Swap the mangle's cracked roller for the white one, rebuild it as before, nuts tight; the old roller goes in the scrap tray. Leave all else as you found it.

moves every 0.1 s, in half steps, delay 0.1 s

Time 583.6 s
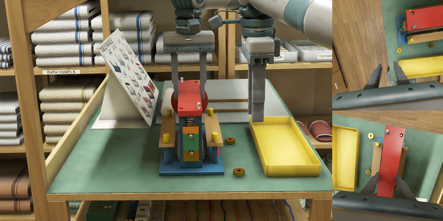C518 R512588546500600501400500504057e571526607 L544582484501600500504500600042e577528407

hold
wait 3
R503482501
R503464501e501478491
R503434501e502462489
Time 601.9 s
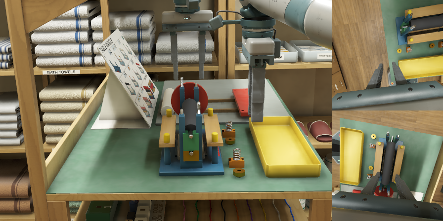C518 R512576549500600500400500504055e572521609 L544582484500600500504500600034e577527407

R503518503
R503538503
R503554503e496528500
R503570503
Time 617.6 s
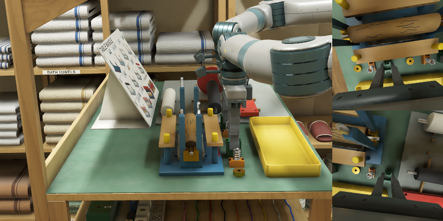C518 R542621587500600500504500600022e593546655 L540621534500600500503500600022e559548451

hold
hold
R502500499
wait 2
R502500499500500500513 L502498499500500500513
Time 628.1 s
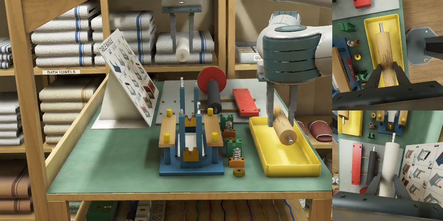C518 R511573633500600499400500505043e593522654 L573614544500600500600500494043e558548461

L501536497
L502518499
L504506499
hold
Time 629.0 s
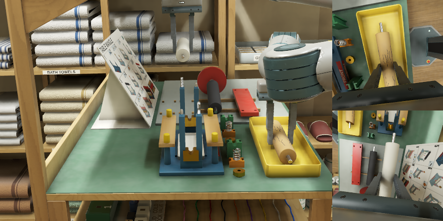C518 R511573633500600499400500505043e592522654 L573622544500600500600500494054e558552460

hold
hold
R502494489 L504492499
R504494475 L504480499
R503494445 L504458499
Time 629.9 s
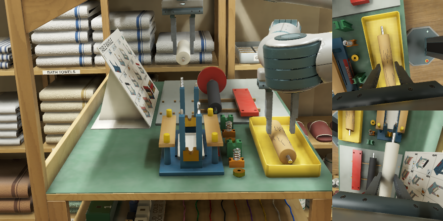C518 R511573617500600500400500505043e588522648 L573610544500600500600500494051e557542460

R503492364500498500500 L495388481500488500500
R503494364 L485404461500472500500
R502496363 L474424437500454500500
R502494363e463496418 L461448412500434500500
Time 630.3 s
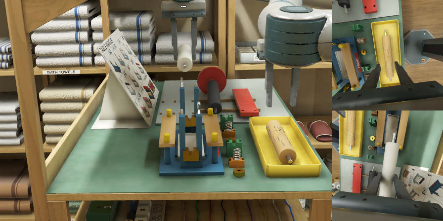C518 R511573593500600500400500504043e581521636 L571591540499600500600501504051e558531455

R505494364e463494411 L450468388500418500500
R505494364e465492406 L443480376499406498500
R503494364e467498399 L439486369499402498500
R504494366e469496394 L439486369500400500500
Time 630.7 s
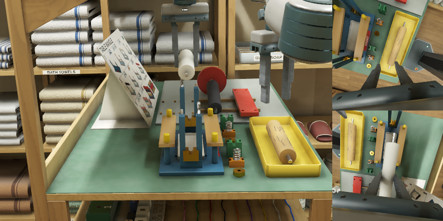C518 R511573569500600500400500504043e575520621 L562585520500600500585500552051e563528433

R504496368e476498394 L440488368498400501500
R505504387e479502403 L442488372498402501500
R503518416e485514426 L444488378498406501500
R503530452e490520457 L451488397498420501500
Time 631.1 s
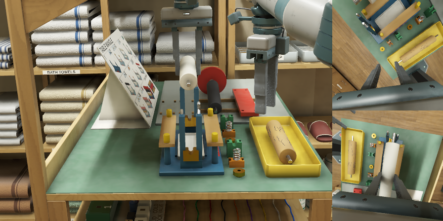C518 R511574546500600500400500504043e571520604 L551583497500600500539500592051e573528414

R503532480e496522482 L463490424498440501500
R504522499e498514494 L480492456498464501500
L493496481
hold
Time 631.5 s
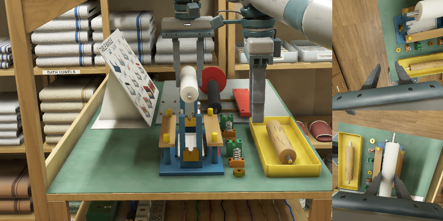C518 R511580542500600500400500504043e571523603 L544582484500600500505500600051e577528407

L502498499
L503498501500500500500
L503498501
hold
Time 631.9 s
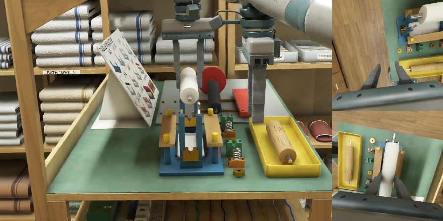C518 R511580542500600500400500504043e571523603 L544582483500600500504500600051e578528407

hold
R504494505 L504496505
R505494507 L503496507
hold
hold
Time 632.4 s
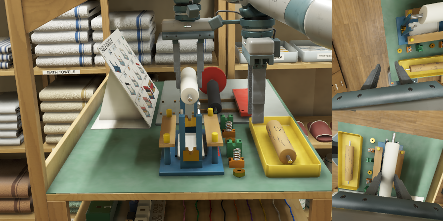C518 R511580543500600500400500504043e571523604 L544582484500600500504500600051e577528407

hold
R503496501 L504498500
R503504501
R503518501e497510497
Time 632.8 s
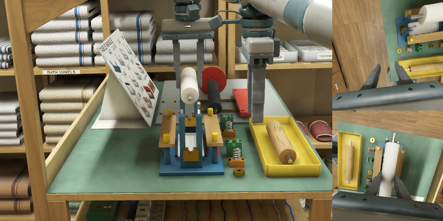C518 R511580543500600500400500504043e571523604 L544582484500600500504500600051e577528407

R503538503e496522500
R503558503e496530501
R503574503
R503578501
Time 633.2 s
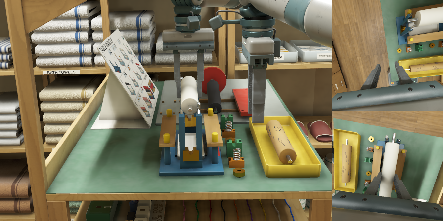C518 R511590543500600500400500504043e570528605 L544582484500600500504500600051e577527407

R504580500
R504578500
R504570500
R503558501
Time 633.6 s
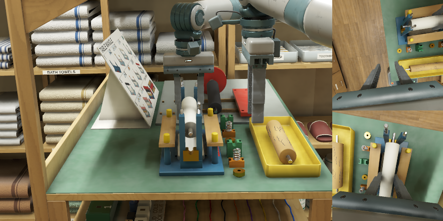C518 R511605543500600500400500504043e570537605 L544582484500600500504500600051e577527407

R503546501
R503538503
R503526503
R503516501
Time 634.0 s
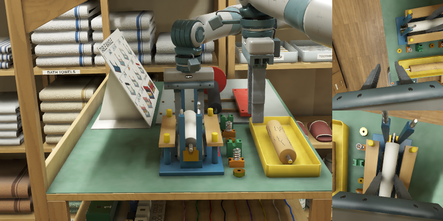C518 R511613543500600500400500504043e570542605 L544582484500600500504500600051e577527407

hold
R503500501
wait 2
R503496501
hold
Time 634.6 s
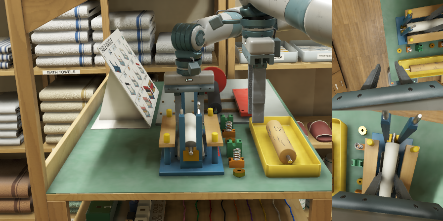C518 R511614543500600500400500504043e570543605 L544582484500600500504500600051e577527407

hold
hold
R503498501500500500510
R503498501500500500509
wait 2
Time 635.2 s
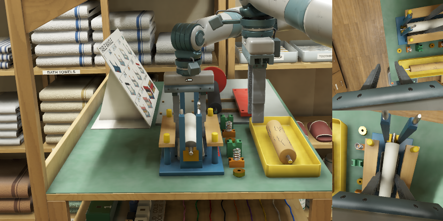C518 R511614543500600500400500504052e570543605 L544582484500600500504500600051e577527407

R503494501 L501498502500500500484
R503484501
R503464501
R503434501
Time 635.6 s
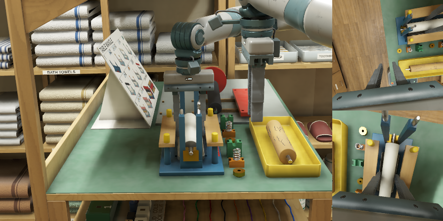C518 R511612543500600500400500504052e570542605 L544582484500600500504500600035e577527407

R503406503
R503388503
R503382501e501430491 L504498505
R503380501e501430485 L503498514
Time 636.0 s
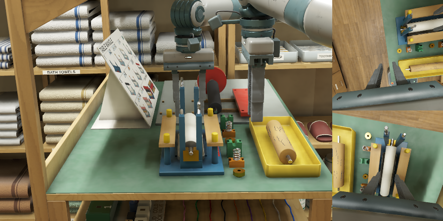C518 R511594543500600500400500504052e570532605 L544582484500600500504500600035e577527407

R503382503500504500500e503430486 L502500527
R508390510500508500500e503442490 L498502548
R518408525500522500483 L496506570
R535438549500546500500 L496506587
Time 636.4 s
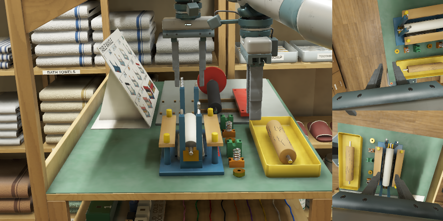C518 R512575544500600500400500509037e571520605 L544583491500600500504500600035e573527413

R551468573500572500500 L494508598
R565494593500592500500e528498609 L496508604
R572508603499602498500 L496508604
R576518606499606498500 L495508602501500502500
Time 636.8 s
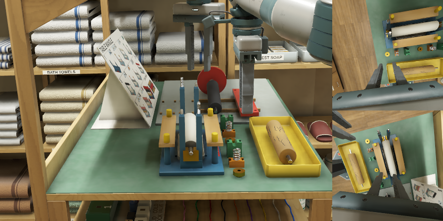C518 R522572558499600500417499556035e576519624 L542585509501600499504501600035e565527428

R574526603499604498500 L496510598
R573538599499602498500 L496516593
R568554590499594496500 L496524582e477510581
R560572580499582496500e546538583 L496536570e483516568
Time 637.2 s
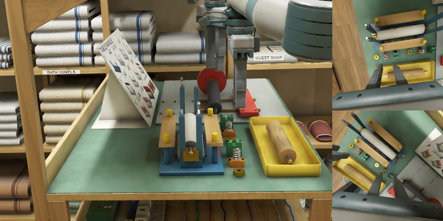C518 R534578576499600500466500594035e585523644 L541588525500600499504501600035e560528443

R548586565501568497500 L497548555
R537598548501550497500 L499558539
R526596531499534498500 L500560523
R516580515499518498500 L500550511
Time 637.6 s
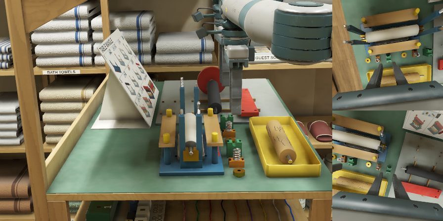C518 R541594586500600500500500600035e591531654 L541597534500600499504501600035e558533451

R507554506500508500500 L501532504
R504528500 L502516499
hold
hold
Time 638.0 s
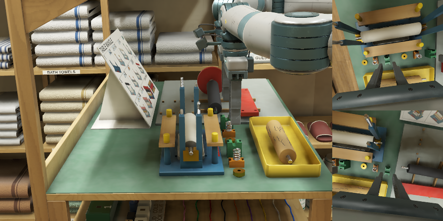C518 R542602587500600500504500600035e592536656 L540602534500600500504500600035e558536451

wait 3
R501498497 L501498497
R500498496 L500498496
hold
R500498496
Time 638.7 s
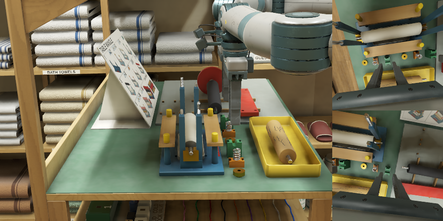C518 R542602587500600500504500600035e592536655 L540602534500600500504500600035e558536451

hold
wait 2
R502504499 L504506499
R502514499 L504516499
R502532499 L504534499500498500500
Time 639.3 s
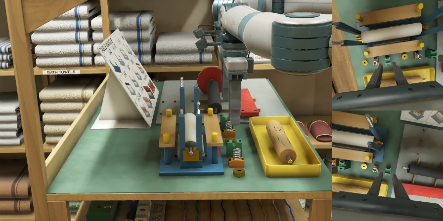C518 R542602586500600500504500600035e592536655 L540603534500600500504500600035e558537451

R502548499 L502548499
R502562499e499530496 L502562499
R502568499 L500566500
R502558499 L502560499
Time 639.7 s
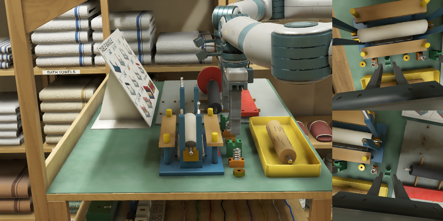C518 R542611587500600500504500600035e592541655 L540612534500600500503500600035e559543451

R504548499 L502546499e503526501
R502528499 L504530499e502514499
R502518499 L502516499
L502508499
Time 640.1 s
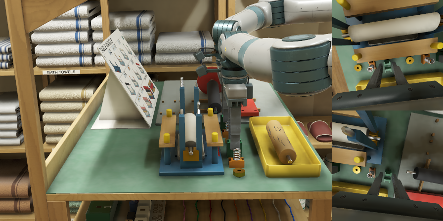C518 R542620587500600500504500600035e592545655 L540620534500600500503500600035e559546451

hold
hold
R502498499500500500465 L504498499500500500465
hold
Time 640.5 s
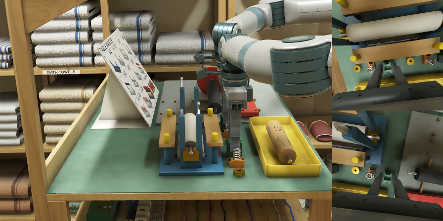C518 R542620587500600500504500600035e592545655 L540621534500600500503500600035e559547451

hold
L501498497
hold
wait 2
R502482499 L502480499
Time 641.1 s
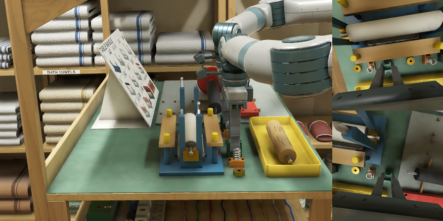C518 R542620587500600500504500600022e592545655 L540621534500600500503500600022e559547451

R502460499 L502458499
R501426497 L502420499
R503398497 L502394499
R502382499 L502376499
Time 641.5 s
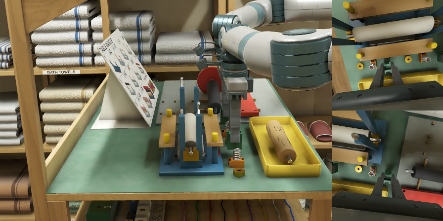C518 R542610587500600500504500600022e592540655 L540610534500600500503500600022e558541451

R502376499e497464497 L501372497e499426503
R502376499e495432493 L501370497e501424504
R501378497e497424491 L501372497e503424507
R499380496 L496378495e505432507
